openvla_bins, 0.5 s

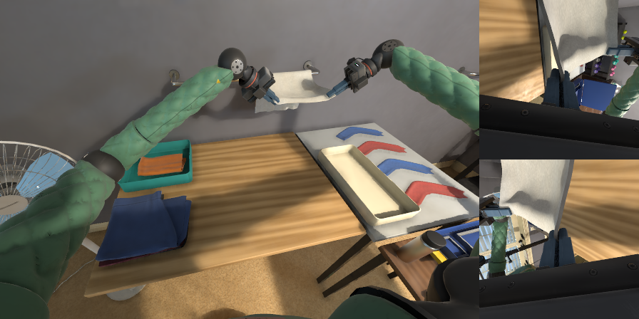R 356 -254 701, -76 53 38, 58 28 77, 3. L 131 -220 667, 73 32 60, 67 -46 -58, 3. Base. Camera 1494, 0 -72 -69

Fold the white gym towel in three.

133 96 65 88 135 121 7 132 96 65 88 134 121 7 128 128 128
